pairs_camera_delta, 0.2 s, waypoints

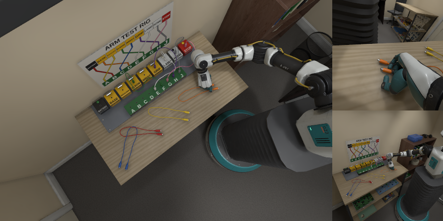R 278 -159 1155, 43 15 89, 6 98 -19, 11, tips 18 28 105, 18 65 107, 7 43 74, -10 40 66, -21 39 59. Base. Camera 1096, 1 -19 -98

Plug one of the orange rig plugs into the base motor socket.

position x=+1 y=+3 z=+6 rotation rx=+0.5 ry=+0.0 rz=+0.0 grip=-4 thumb thumb_x=-1 thumb_y=+4 thumb_z=+1 index index_x=+0 index_y=-4 index_z=+1 middle middle_x=+0 middle_y=+1 middle_z=+0 ring ring_x=+0 ring_y=+0 ring_z=+0 little little_x=+1 little_y=+0 little_z=+0 | base forward=+0 left=+0 turn_left=+0.0
